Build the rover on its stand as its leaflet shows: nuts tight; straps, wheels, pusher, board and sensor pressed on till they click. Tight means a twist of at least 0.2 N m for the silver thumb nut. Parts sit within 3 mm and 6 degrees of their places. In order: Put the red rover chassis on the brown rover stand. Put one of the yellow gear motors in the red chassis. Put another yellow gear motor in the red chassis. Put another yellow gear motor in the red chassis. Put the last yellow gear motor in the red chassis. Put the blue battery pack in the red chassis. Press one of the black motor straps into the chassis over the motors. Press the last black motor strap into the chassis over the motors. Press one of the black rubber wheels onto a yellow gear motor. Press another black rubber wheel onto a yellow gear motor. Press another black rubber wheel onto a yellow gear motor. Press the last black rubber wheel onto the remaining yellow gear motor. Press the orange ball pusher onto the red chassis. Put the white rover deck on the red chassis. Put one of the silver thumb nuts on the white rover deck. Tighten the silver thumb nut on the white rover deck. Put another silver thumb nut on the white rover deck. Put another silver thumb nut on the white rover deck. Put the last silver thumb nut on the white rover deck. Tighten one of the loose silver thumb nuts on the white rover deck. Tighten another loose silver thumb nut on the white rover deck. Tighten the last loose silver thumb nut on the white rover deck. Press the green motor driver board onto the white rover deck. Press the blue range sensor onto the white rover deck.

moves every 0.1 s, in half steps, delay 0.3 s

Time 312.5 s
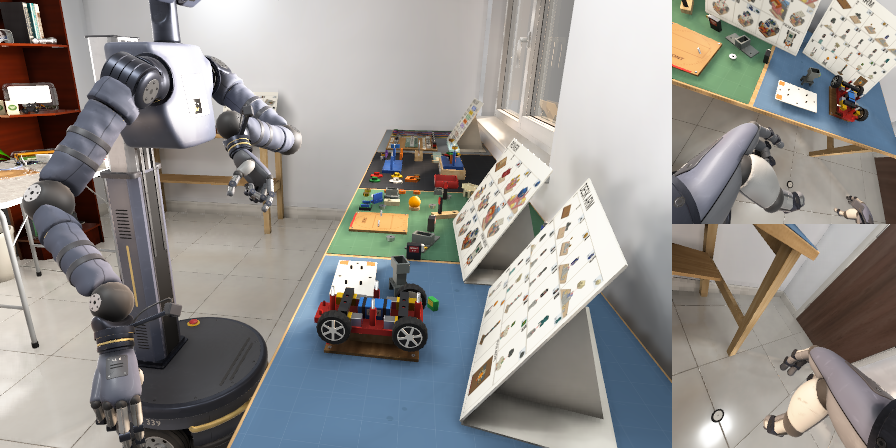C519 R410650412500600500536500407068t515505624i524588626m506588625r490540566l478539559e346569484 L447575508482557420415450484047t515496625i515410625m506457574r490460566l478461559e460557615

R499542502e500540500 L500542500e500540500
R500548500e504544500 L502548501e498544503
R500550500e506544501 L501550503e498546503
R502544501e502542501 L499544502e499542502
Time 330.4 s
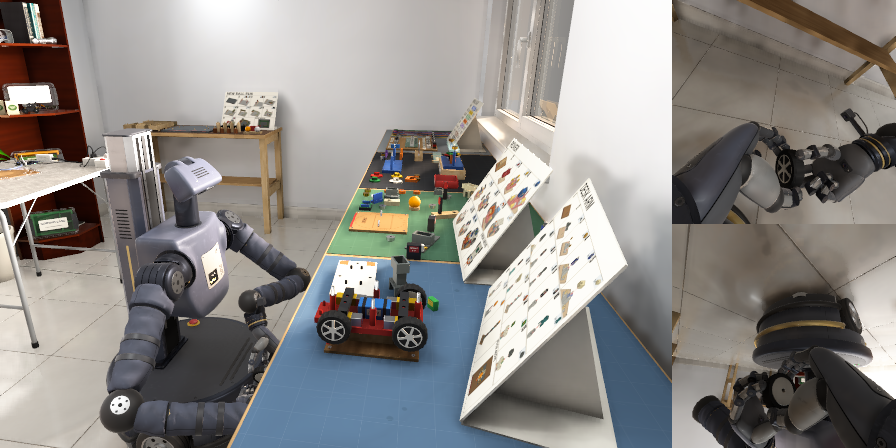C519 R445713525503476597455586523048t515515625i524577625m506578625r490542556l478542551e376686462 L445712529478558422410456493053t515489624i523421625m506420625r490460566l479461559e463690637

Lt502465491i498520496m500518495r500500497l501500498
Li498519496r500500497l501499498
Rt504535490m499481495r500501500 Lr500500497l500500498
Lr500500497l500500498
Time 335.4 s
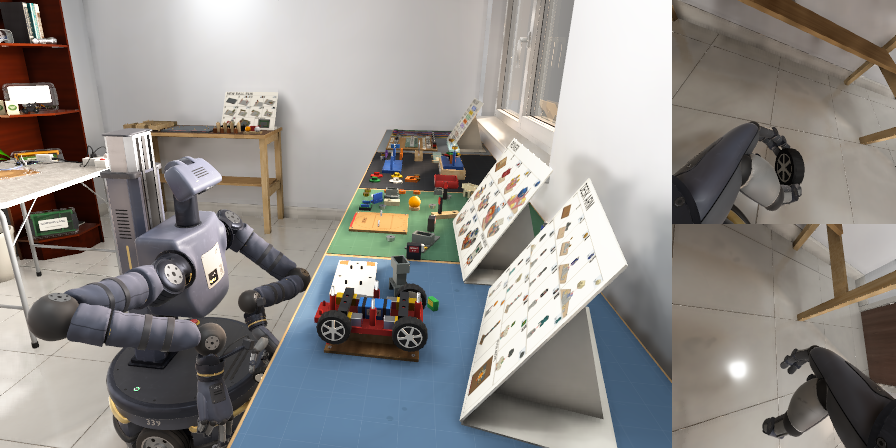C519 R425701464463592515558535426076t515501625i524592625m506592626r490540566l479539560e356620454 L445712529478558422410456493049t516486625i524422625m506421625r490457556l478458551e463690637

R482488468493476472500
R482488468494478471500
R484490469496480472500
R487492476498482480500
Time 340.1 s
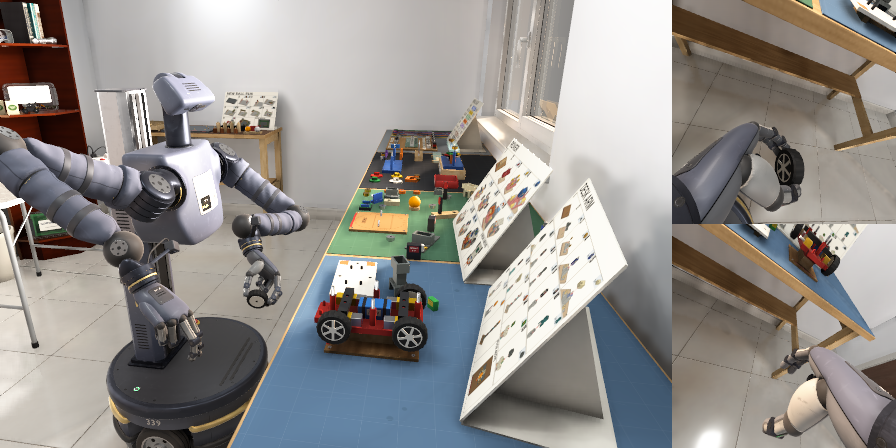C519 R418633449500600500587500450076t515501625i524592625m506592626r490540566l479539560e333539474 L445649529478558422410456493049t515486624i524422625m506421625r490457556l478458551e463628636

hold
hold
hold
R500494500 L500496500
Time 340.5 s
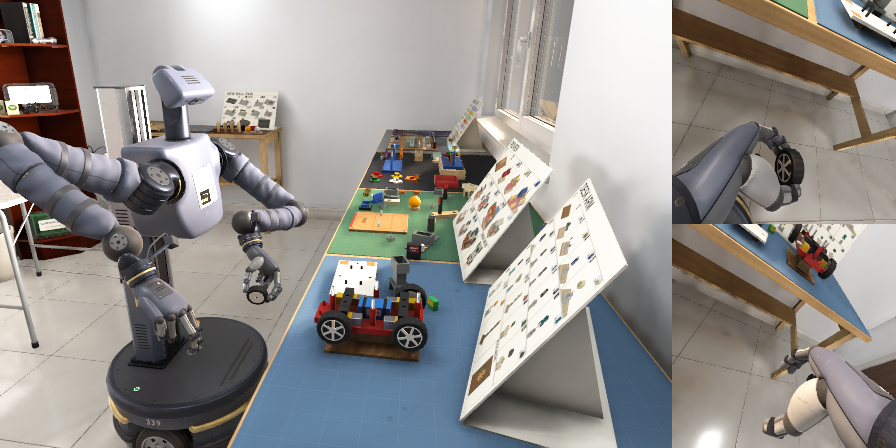C519 R418631449500600500587500450076t515501625i524592625m506592626r490540566l479539560e333537473 L445646529478558422410456493049t515486624i524422625m506421625r490457556l478458551e463625637

R500488500e499488502 L500490500e500488500
R499480502e500480500 L500480500e500478500
R499472502e500472500 L500470500e500470500
R500464500e500464500 L500464500e500464500
R500454500e501456503 L500456500e500458500
R500448500e501448506 L500448500e501456498
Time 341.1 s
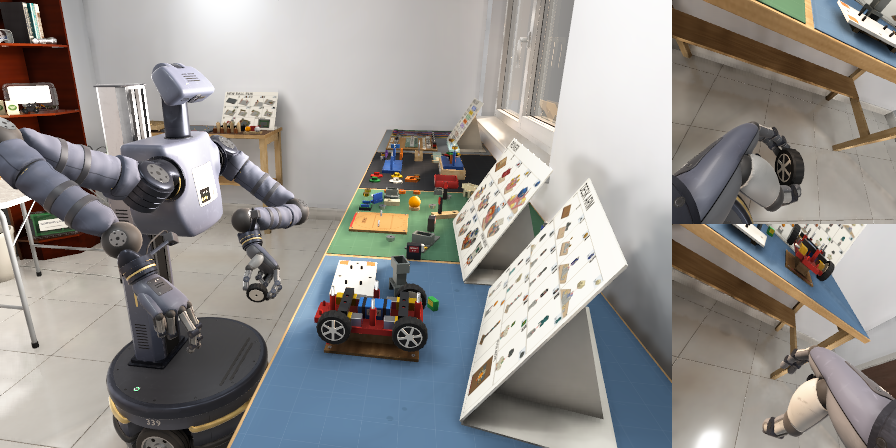C519 R418628449500600500587500450076t515501625i524592625m506592626r490540566l479539560e333532474 L445643529478558422410456493049t515486624i524422625m506421625r490457556l478458551e463621637

R500448500e503448507 L499448502e502456497
R500454500e502454504 L500454500e503458499
R500460500e502458501 L500460500e500460500
R500464500e499462497 L500462500e499460502
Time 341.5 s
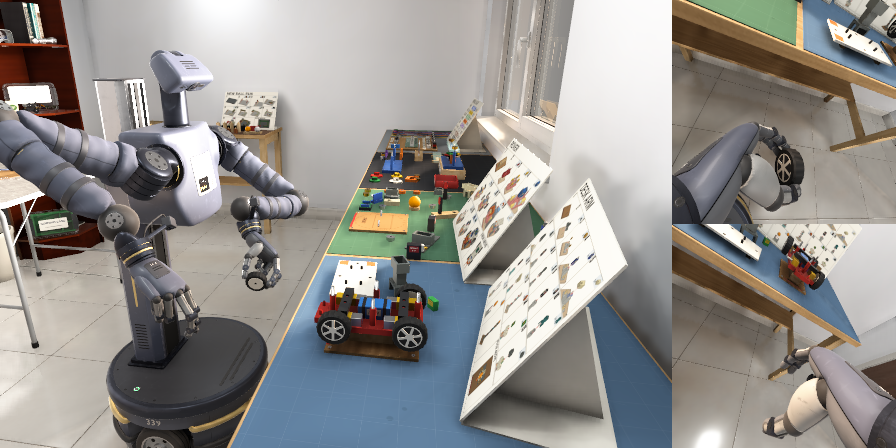C519 R418619449500600500587500450076t515501625i524592625m506592626r490540566l479539560e333524474 L445634529478558422410456493049t515486624i524422625m506421625r490457556l478458551e463614636

R500462500e499462497 L499462502e499460502
R500458500e499458502 L500458500e500458500
R500458500e499460502 L500460500t504465491m499517496e500460500
R502458501e499458502 L500458500e500460500
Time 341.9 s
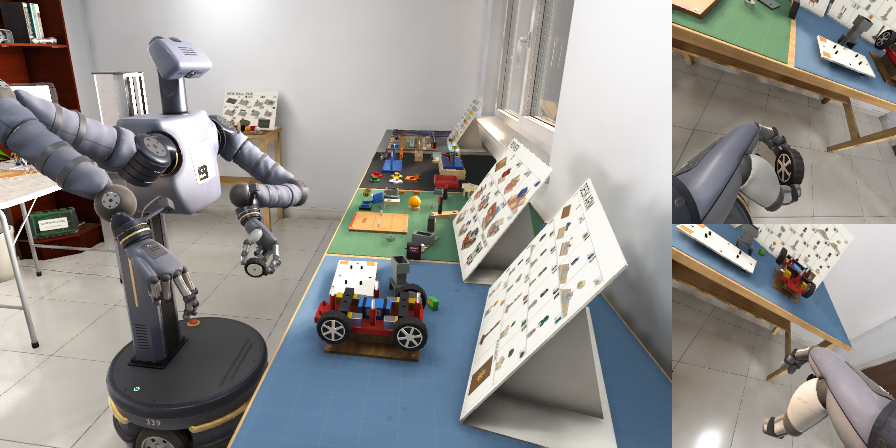C519 R418609449500600500587500450076t515501625i524592625m506592626r490540566l479539560e333513474 L445624529478558422410456493049t515486624i524422625m506421625r490457556l478458551e463602636

R500460500e500460500 L499460502e499460502
R499458502e500458500 L500458500e500458500
R499460502e498460499 L500460500e499458502
R500458500e500458500 L500458500e500458500
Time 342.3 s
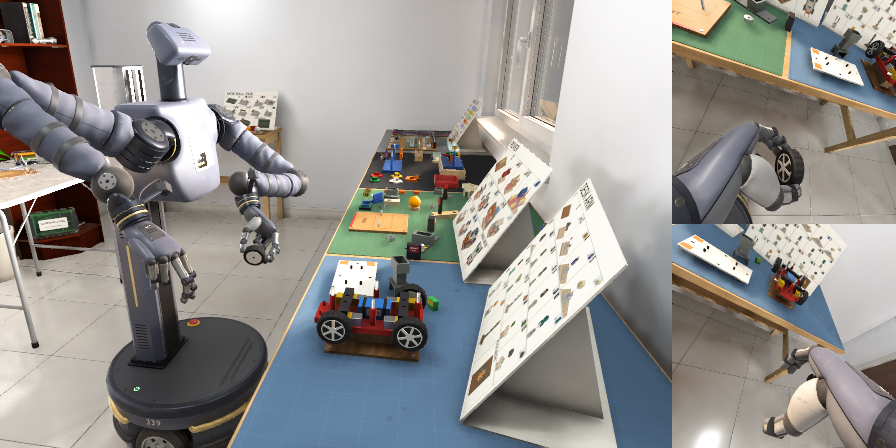C519 R418601449500600500587500450076t515501625i524592625m506592626r490540566l479539560e333506475 L445616529478558422410456493049t516486624i524422625m505422625r490457556l478458551e463596636

R500456500e502458501 L500458500e500458500
R500456500e500456500 L500456500e500458500
R500458500e500458500 L500458500t502464490e499458502
R500458500e500458500 L499456502e502458501
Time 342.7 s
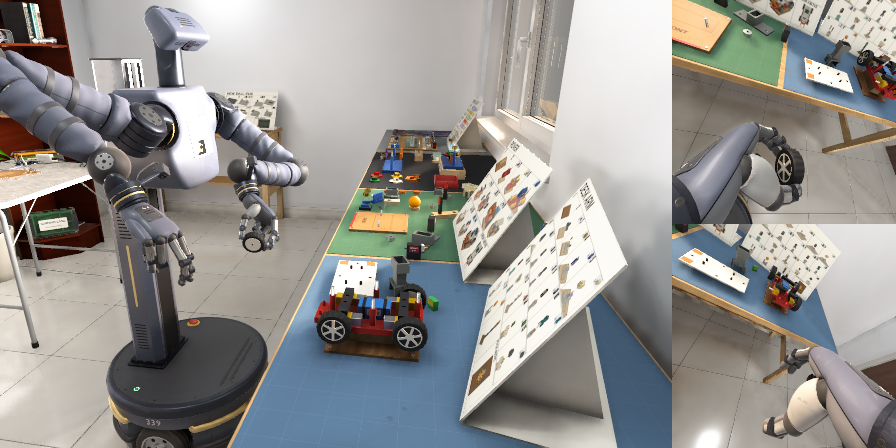C519 R418590449500600500587500450076t515501625i524592625m506592626r490540566l479539560e333494475 L445606529478558422410456493049t516486624i524422625m505422625r490457556l478458551e463584636

R500458500e500460500 L499458502e502458501
R500458500e500460500 L502460501e500458500
R500460500e500460500 L500462500e499460502
R500460500e500458500 L500458500e500460500
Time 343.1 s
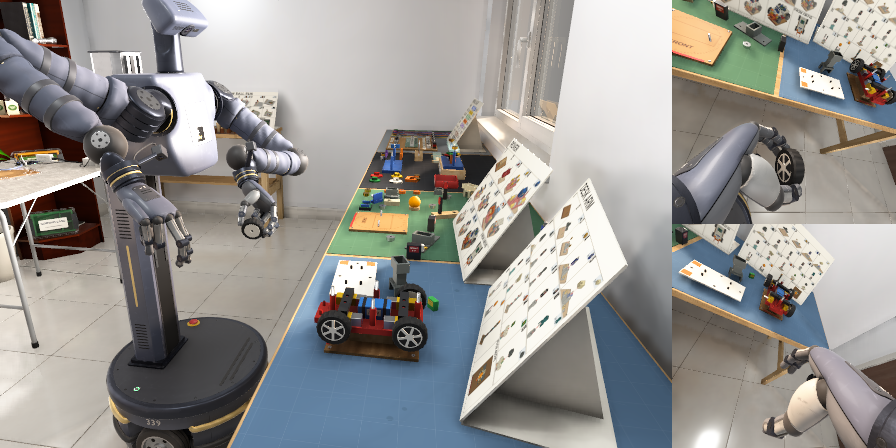C519 R418582449500600500587500450076t515501625i524592625m506592626r490540566l479539560e333487475 L445597529478558422410456493049t516486624i524422625m505422625r490457556l478458551e463577636

R499460502e500460500 L500458500e500460500
R500462500e498464499 L500462500e499460502
R500468500e497470493 L500470500t501465490m501517495e498462503
R500478500e497478493 L500478500e498470503
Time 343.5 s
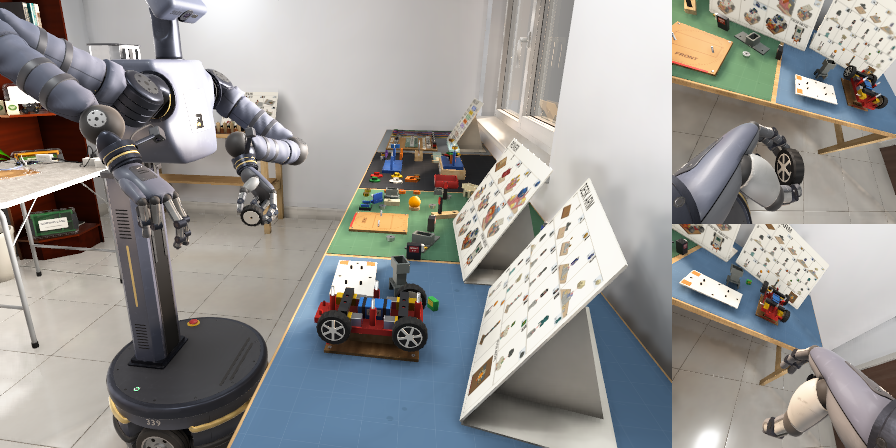C519 R418573449500600500587500450076t515501625i524592625m506592626r490540566l479539560e333478475 L445589529478558422410456493049t516486624i524422625m505422625r490457556l478458551e463568636

R500486500e499488497 L500486500e499482502
R502494501e500494500
Re502496501
hold
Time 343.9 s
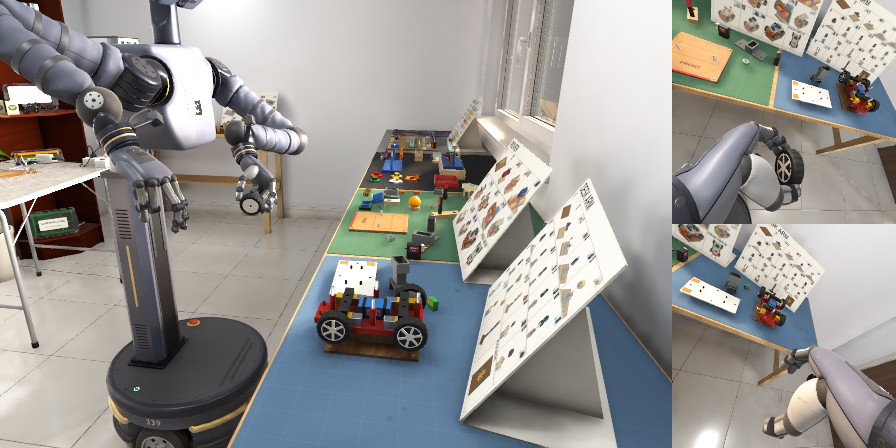C519 R418566449500600500587500450076t515501625i524592625m506592626r490540566l479539560e333472474 L445582529478558422410456493049t515486624i524422625m506421625r490457556l478458551e463560637

hold
hold
B504500496
B512500488
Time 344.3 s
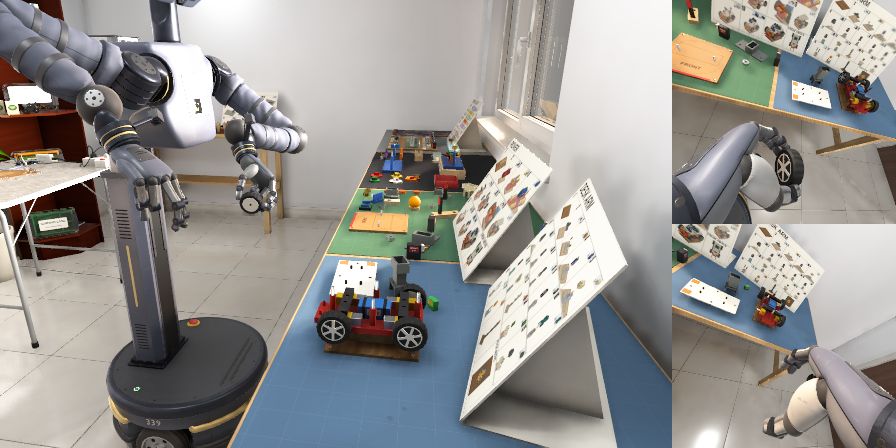C519 R418566449500600500587500450076t515501625i524592625m506592626r490540566l479539560e333471473 L445581529478558422410456493049t514486624i524423625m506421625r490457556l478458551e463560637

B522500477
R504502498 Lt504464491i498518497 B533499466
B543498456
R501500498 L502500497 B551498449
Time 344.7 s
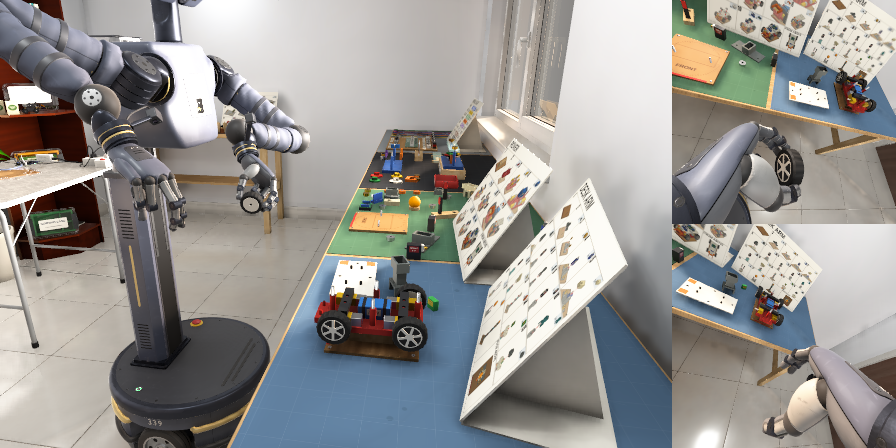C519 R418566448500600500586500448076t515501625i524592625m506592626r490540566l479539560e334471474 L447581527476558422410456495049t514486624i524423625m506421625r490457556l478458551e466560635

B557497443
B561496437
R499502497 B565496434
B567496434
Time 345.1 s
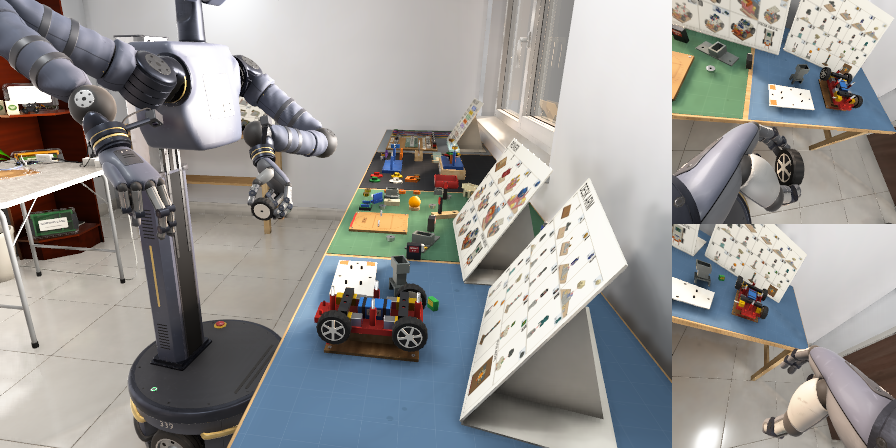C519 R417566436500600500576500435076t515501625i524592625m506592626r490540566l479539560e338471476 L458581509464558427411456510049t514486624i524423626m506421625r490457556l478458551e496560611

B566496434
R500500500 B563496436
B559496440
B554497446
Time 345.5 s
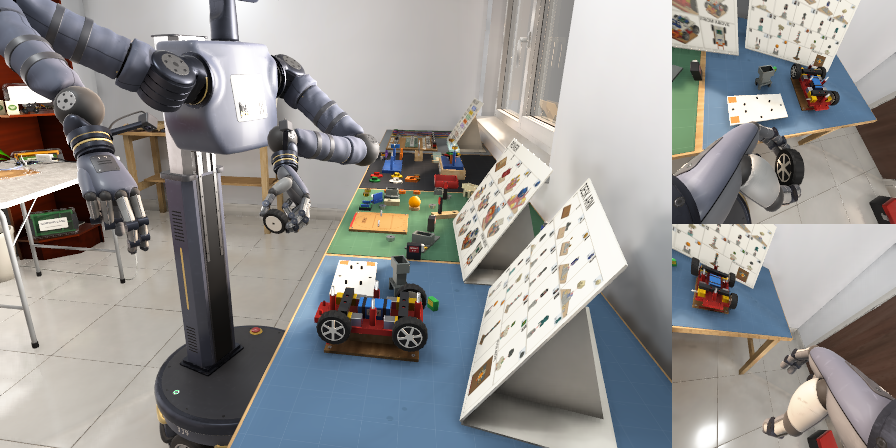C519 R413566424500600500563500422076t515501625i524592625m506592626r490540566l479539560e342471478 L467581489451558435414456525049t514486624i524423626m506421625r490457556l478458551e519560587

B547498455
B538498463
R501498503 B528499471
Lt505464490 B517499483
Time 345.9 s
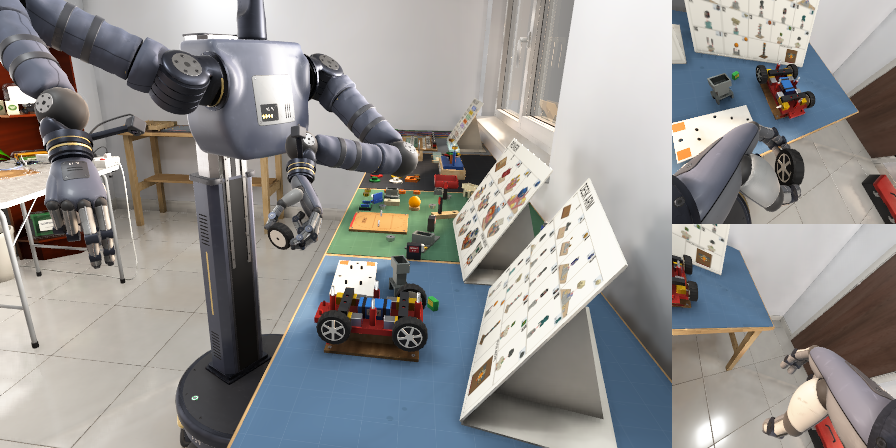C519 R407566413500600500548500413076t515501625i524592625m506592626r490540566l479539560e347471478 L472581467440558445420456540049t514486624i524423626m506421625r490457556l478458551e541560553

R501498503 L500498504 B507499494
hold
hold
hold
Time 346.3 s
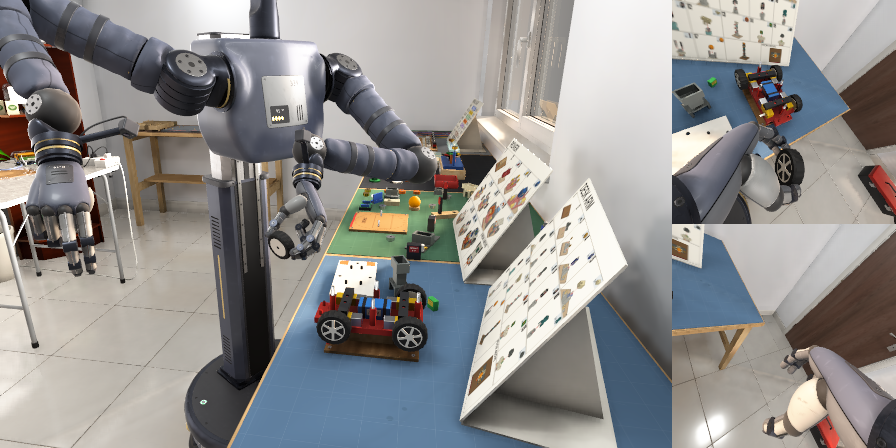C519 R405566408500600500542500409076t515501625i524592625m506592626r490540566l479539560e350471478 L473581457436558450423456546049t516486624i524423626m506422625r490457556l478458551e550560534

L500500500
hold
hold
R499498502
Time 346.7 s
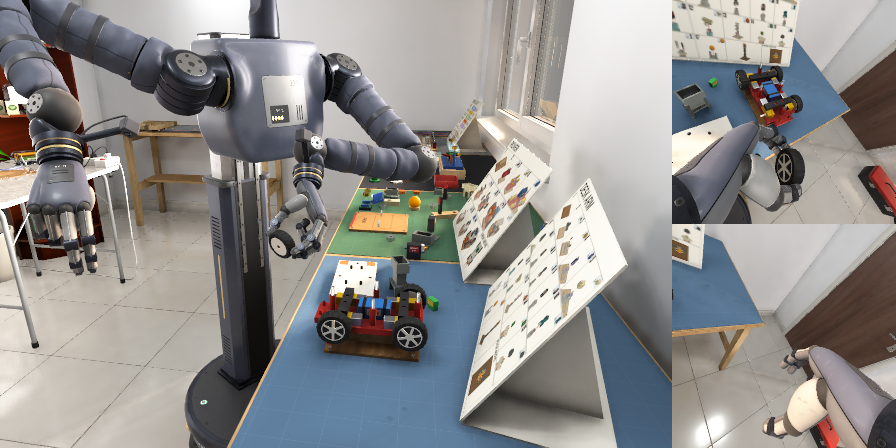C519 R405566408500600500542500409076t515501625i524592625m506592626r490540566l479539560e350471477 L473581457437558449423456546049t516486624i524422626m506422625r490457556l478458551e550560535

hold
hold
Lt502464490 B500500500
hold
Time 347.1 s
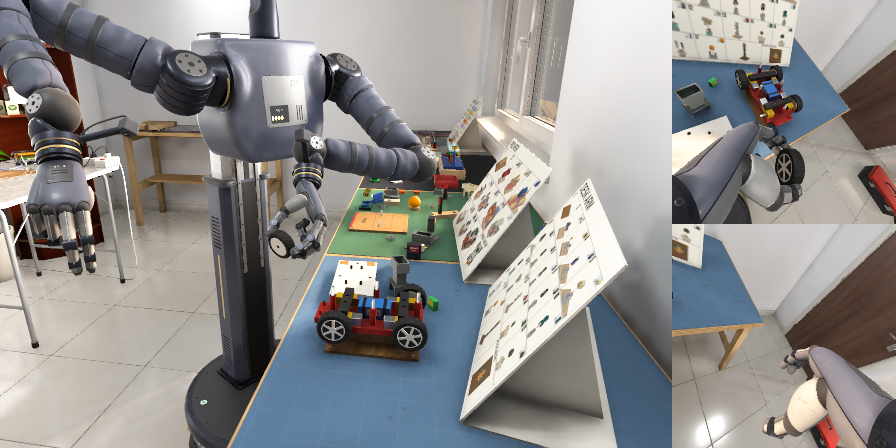C519 R405566408500600500542500409076t515501625i524592625m506592626r490540566l479539560e350471478 L473581458437558449423456546049t516486624i524422626m506422625r490457556l478458551e550560535

hold
Le494510506
Le482530517
Le472542523
Le468544525
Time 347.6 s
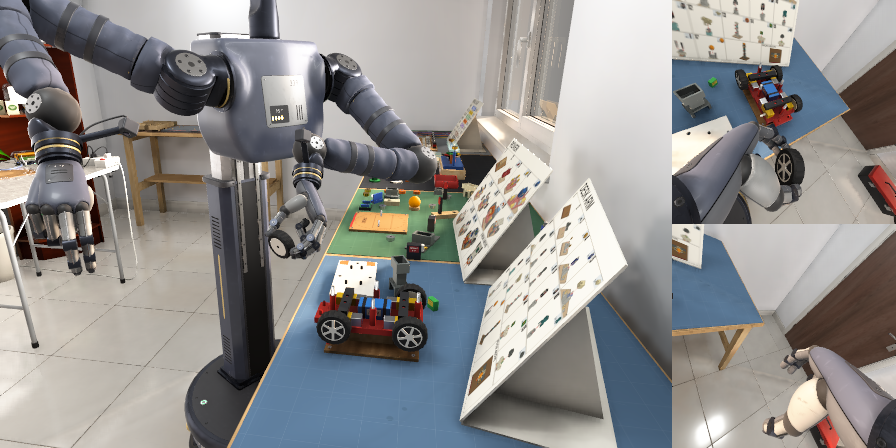C519 R405566408500600500542500409076t515501625i524592625m506592626r490540566l479539560e350471478 L473581457437558449423456546049t516486624i524422626m506422625r490457556l478458551e550560535

Le475530518
hold
hold
hold
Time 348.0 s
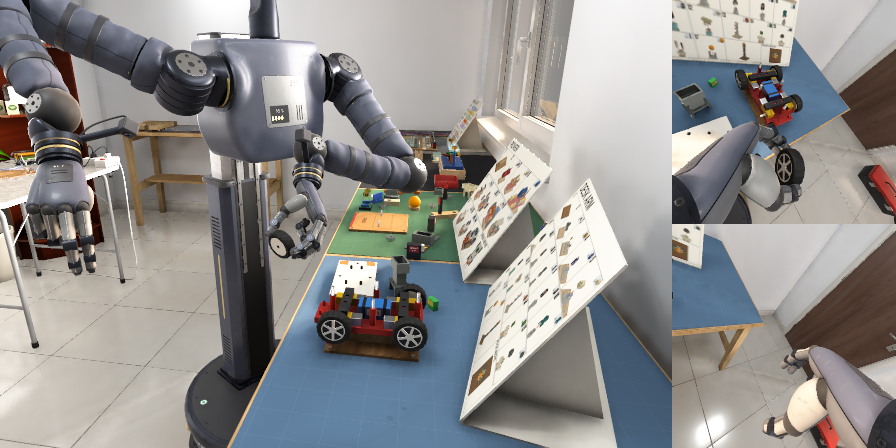C519 R405566408500600500542500409076t515501625i524592625m506592626r490540566l479539560e350471478 L473581458436558450423456546049t516486624i524422626m506422625r490457556l478458551e545567539

L519494500494492499500
L538490500489484498500
L552500499483476497500
L564510499479472496500
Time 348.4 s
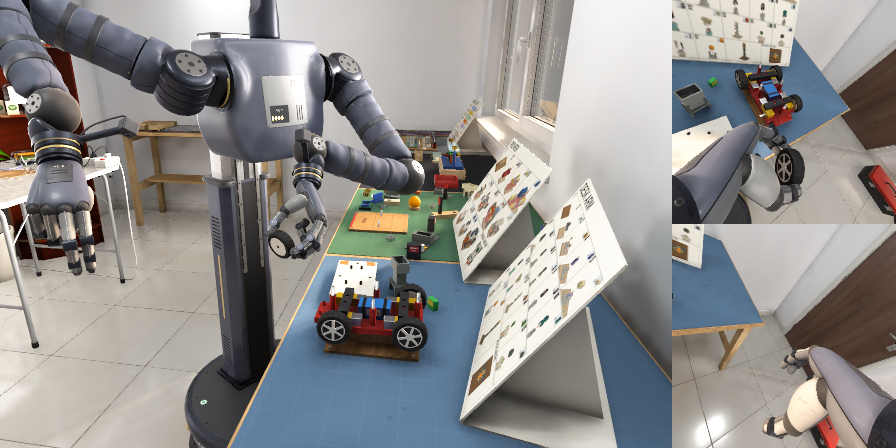C519 R405566408500600500542500409076t515501625i524592625m506592626r490540566l479539560e350471478 L473581457437558449423457546049t516486624i524422626m506422625r490457556l478458551e544569540

L567518499479470496500e510516548
L568522497479468496500e502518546
L566532496478468494500e481534558
L563546497478470494500e458548568
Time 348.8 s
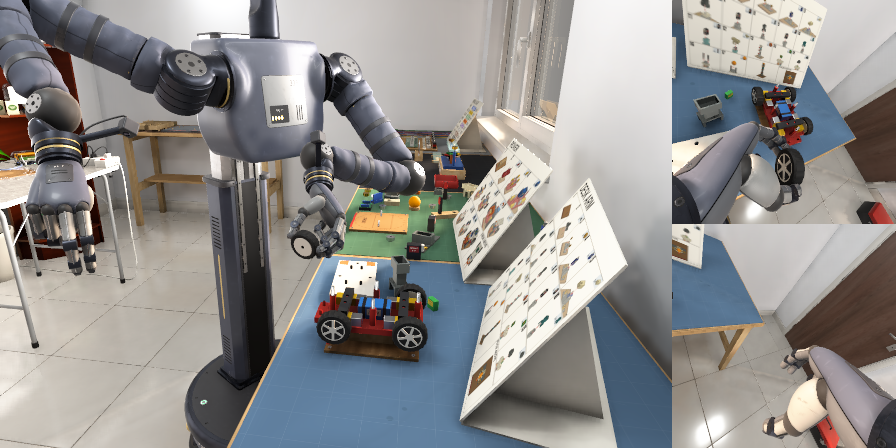C519 R405566408500600500542500409076t515501625i524592625m506592626r490540566l479539560e350471478 L488582456452550428413465534049t516486624i524422626m506422625r490457556l478458551e546572550

L546562498484478495500e448548566
L529572494490486496500e440542555
L514566485495492497500e442532533
L504552479498496499500e450524512
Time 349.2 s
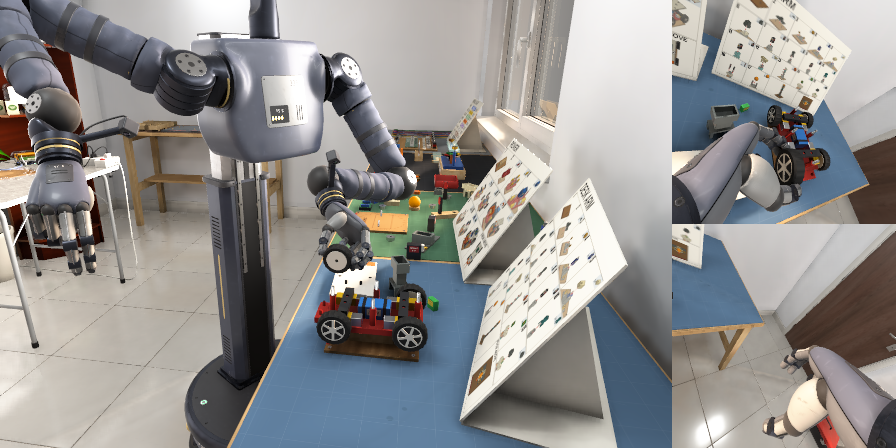C519 R405566408500600500542500409076t515501625i524592625m506592626r490540566l479539560e350471478 L502591455470541414406473520049t516486624i524422626m506422625r490457556l478458551e539580563

L499528486e470514503
hold
hold
hold
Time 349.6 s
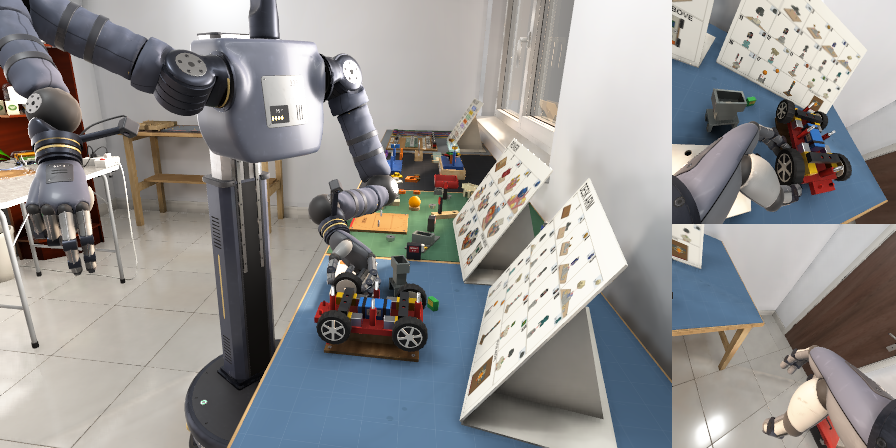C519 R405566408500600500542500409076t515501625i524592625m506592626r490540566l479539560e350471478 L504602451474539412405474517049t516486624i524422626m506422625r490457556l478458551e531585567

hold
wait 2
L498500492498498499500
L495500485t502465490
L494500482
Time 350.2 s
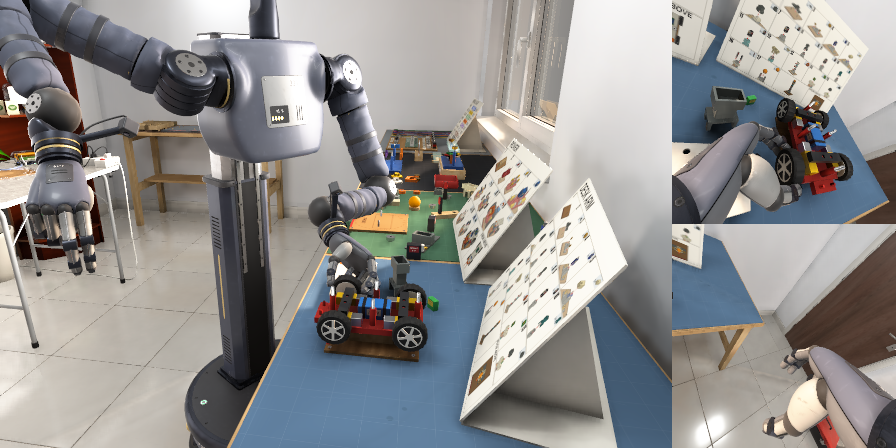C519 R405566408500600500542500409076t515501625i524592625m506592626r490540566l479539560e350471478 L504602451474539412405474517049t516486624i524422626m506422625r490457556l478458551e529586567

L498500485
hold
L499500497
hold
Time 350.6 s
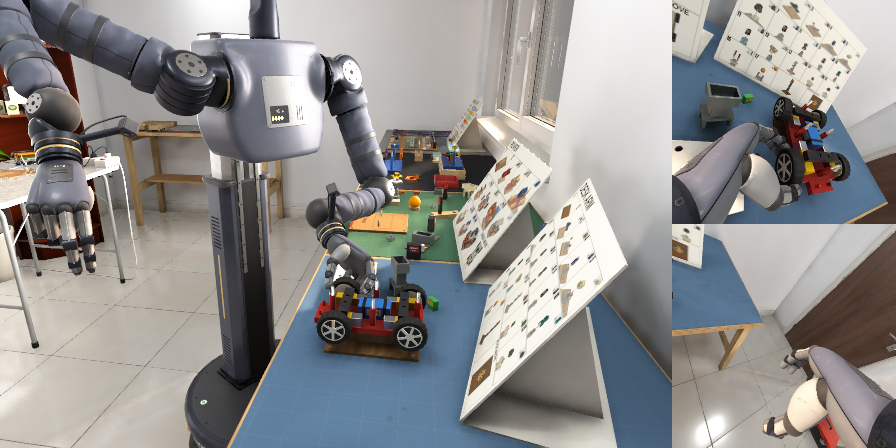C519 R405566408500600500542500409076t515501625i524592625m506592626r490540566l479539560e350471478 L503602448475538411405475516049t515486624i524422626m506421625r490457556l478458551e527586564

hold
hold
hold
hold
L500500496
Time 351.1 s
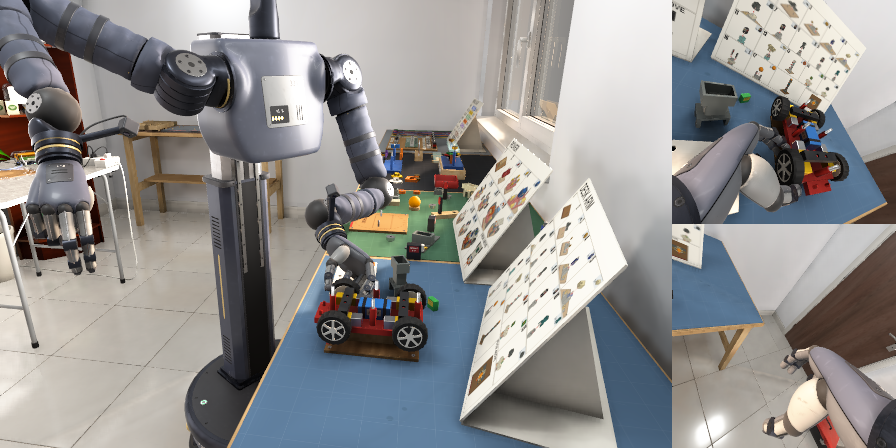C519 R405566408500600500542500409076t515501625i524592625m506592626r490540566l479539560e350471478 L503602447475538411405475516049t515486624i524422626m506421625r490457556l478458551e527586564

L501502491
L499502490
L499502490
hold
hold
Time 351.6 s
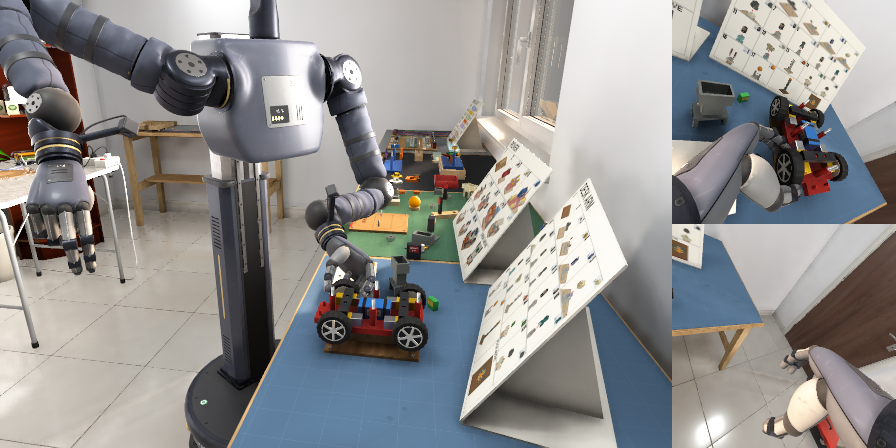C519 R405566408500600500542500409076t515501625i524592625m506592626r490540566l479539560e350471478 L503602446475538411405475516049t515486624i524423626m506422625r490457556l478458551e527586563

L499502497
L501502503
L501502506
L502500508
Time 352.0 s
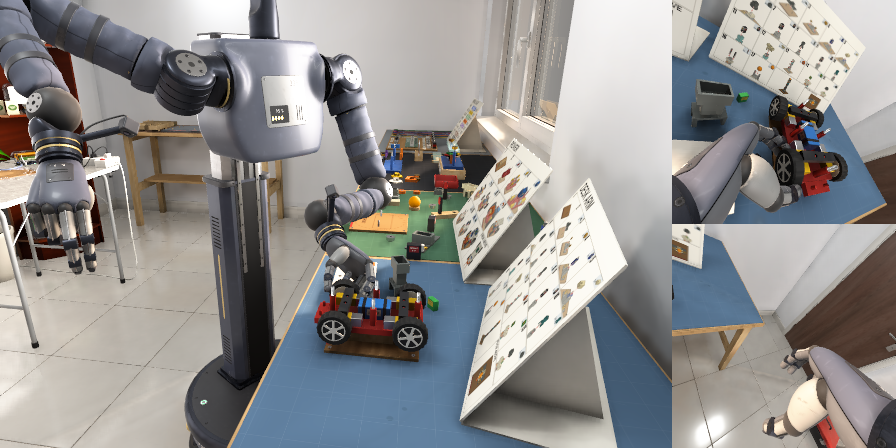C519 R405566409500600500542500409076t515501625i524592625m506592626r490540566l479539560e350471478 L503602446475538411405475516049t515486624i524423626m506422625r490457556l478458551e527586563

hold
hold
hold
hold
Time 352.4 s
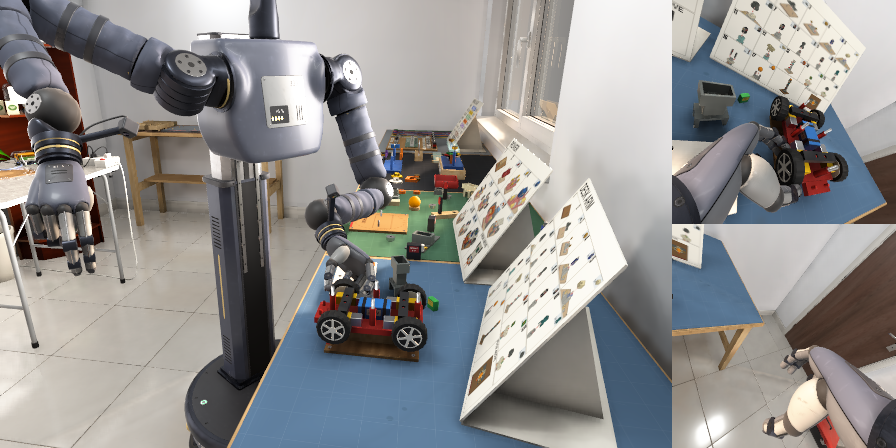C519 R405566408500600500542500409076t515501625i524592625m506592626r490540566l479539560e350471478 L503602447475538411405475516049t515486624i525423626m506422625r490457556l478458551e527586564

hold
Lt501481497i499509498m500509498
Lt500499500i500501500m500501500
Lt500501500i500498500m500499500
Lt500502500i500497500m500497500
Lt500503500i500496500m500496500
L501500503t500507500i499493500m500493500r500501502l500501501
Lt500509500i499492500m500492500r500502506l501502505
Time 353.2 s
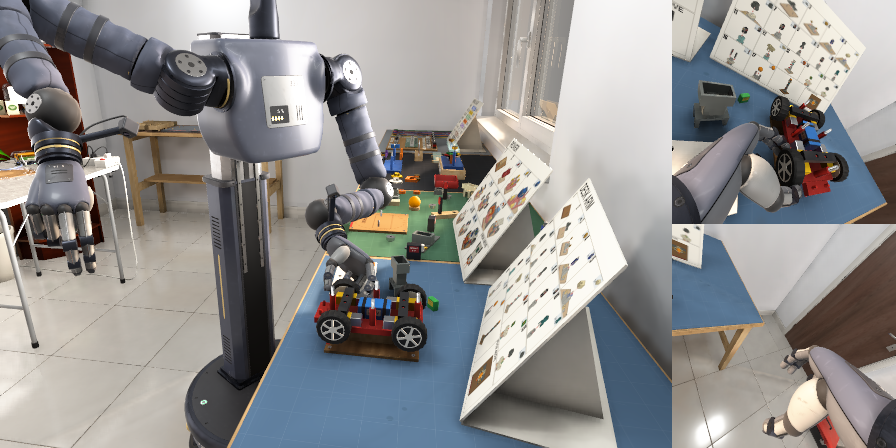C519 R405566408500600500542500409076t515501625i524592625m506592626r490540566l479539560e350471478 L503602447475538411405475516053t516488624i525421626m506420626r490457556l478458551e527586564

Lt499505500m500495500r500501504l500501504
Lr500503504l501502504
Lt500499500r500501505l501501504
Lt500499500
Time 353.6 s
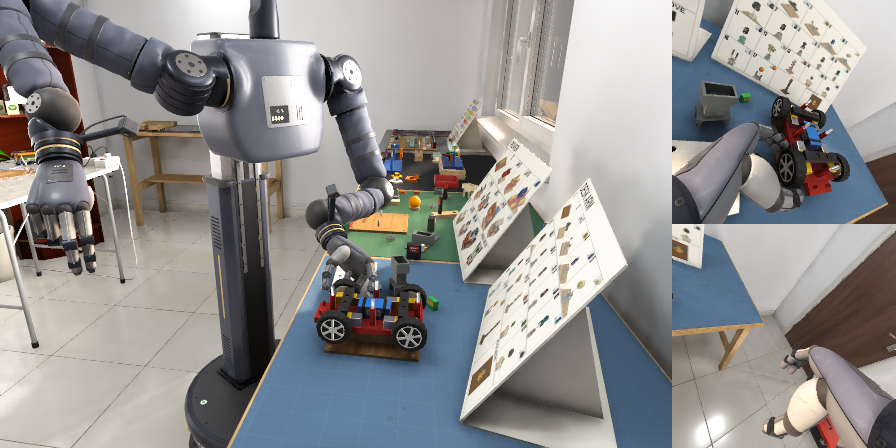C519 R405566408500600500542500409076t515501625i524592625m506592626r490540566l479539560e350471478 L503602448475539411405475516069t516496624i524413626m506412626r490459559l478460554e527586564

Lr500499503l500499503
L501494510r500500502l500500501e509496505
L503486525l500500501e515496518
L505468534e516496524
